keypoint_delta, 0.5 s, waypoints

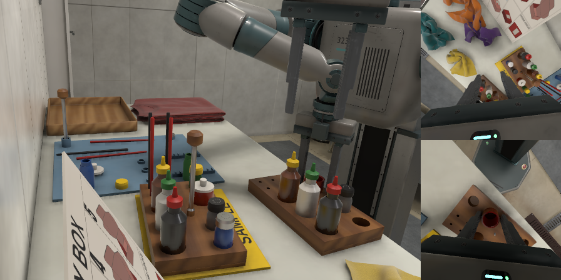R 279 378 801, 0 100 0, 85 0 -52, 59. L 158 121 508, -1 100 0, -98 -1 19, 57. Base. Camera 429, 2 34 94, 100 -7 0

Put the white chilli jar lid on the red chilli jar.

R490446500502501503502501503 L500500500 B500499500
